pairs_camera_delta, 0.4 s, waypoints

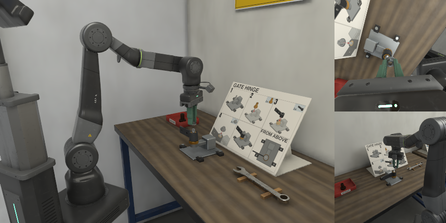R 103 38 1093, 5 96 29, -56 26 -78, 18. Base. Camera 507, -5 -96 -29

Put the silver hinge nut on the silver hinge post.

position x=+6 y=+15 z=+16 rotation rx=-0.8 ry=-11.3 rz=-3.2 grip=-18 | base forward=+0 left=+0 turn_left=+0.0
